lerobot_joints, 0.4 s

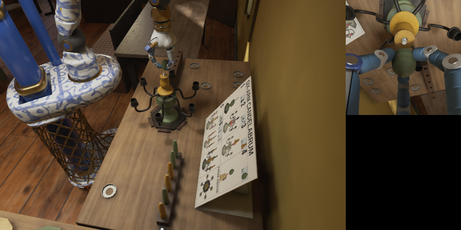R joints 31 15 -16 103 4 63 -144, 364 -292 1048, 0 0 -100, -10 99 0, 27, tips 0 -21 145, 19 11 146, -18 10 146. Torso joints 538. Base. Camera 111 -998 1551, 24 64 -72, 91 -40 -5
{"j1.pos": 30.6, "j2.pos": 14.5, "j3.pos": -15.6, "j4.pos": 103.2, "j5.pos": 4.3, "j6.pos": 62.8, "j7.pos": -143.6, "grip.pos": 19, "thumb_x.pos": 0.0, "thumb_y.pos": -21.3, "thumb_z.pos": 145.3, "index_x.pos": 19.1, "index_y.pos": 11.0, "index_z.pos": 145.5, "middle_x.pos": -18.0, "middle_y.pos": 10.4, "middle_z.pos": 145.5, "t1.pos": 537.6, "forward.pos": 0.0, "left.pos": 0.0, "turn_left.pos": 0.0}

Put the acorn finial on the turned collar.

{"j1.pos": 31.4, "j2.pos": 14.7, "j3.pos": -15.9, "j4.pos": 104.0, "j5.pos": 4.3, "j6.pos": 62.0, "j7.pos": -144.8, "grip.pos": 8, "thumb_x.pos": 0.0, "thumb_y.pos": -11.0, "thumb_z.pos": 140.8, "index_x.pos": 4.6, "index_y.pos": 2.9, "index_z.pos": 138.4, "middle_x.pos": -4.1, "middle_y.pos": 3.2, "middle_z.pos": 139.0, "t1.pos": 537.6, "forward.pos": 0.0, "left.pos": 0.0, "turn_left.pos": 0.0}
